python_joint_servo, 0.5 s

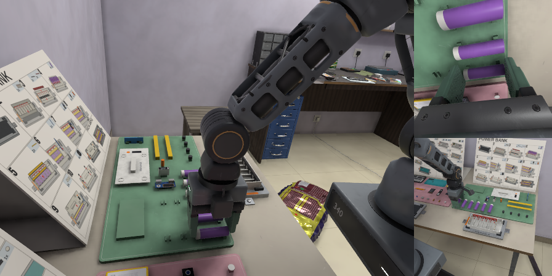R joints -3 31 111 0 38 84, 486 23 833, 0 0 -100, -99 -16 0, 64. Torso joints 450. Base. Camera 555 385 1192, -10 -89 -44, -99 7 9
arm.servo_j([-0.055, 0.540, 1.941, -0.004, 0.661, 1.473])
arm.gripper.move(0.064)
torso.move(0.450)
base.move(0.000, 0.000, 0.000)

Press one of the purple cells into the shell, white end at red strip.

arm.servo_j([-0.041, 0.489, 1.952, -0.004, 0.701, 1.459])
arm.gripper.move(0.054)
